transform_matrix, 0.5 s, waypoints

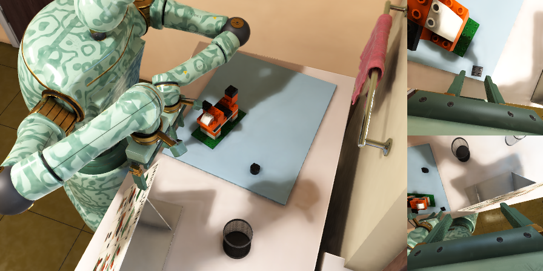R 442 -266 1051, 0 0 -100, 0 -100 0, 110. L 344 23 765, 8 1 -100, 0 -100 -1, 44. Base. Camera 757 -677 1868, -24 53 -82, 92 38 -2
right matrix: 1.000 0.000 -0.002 0.442 0.000 -1.000 -0.001 -0.266 -0.002 0.001 -1.000 1.051; gripper: 0.110
left matrix: 0.996 0.000 0.084 0.344 -0.001 -1.000 0.007 0.023 0.084 -0.007 -0.996 0.765; gripper: 0.044
base: 0.000 0.000 0.000

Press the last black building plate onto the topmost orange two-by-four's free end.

right matrix: 1.000 0.000 -0.001 0.442 0.000 -1.000 0.000 -0.266 -0.001 0.000 -1.000 1.051
left matrix: 0.993 0.037 0.112 0.336 0.037 -0.999 0.006 0.014 0.112 -0.002 -0.994 0.740
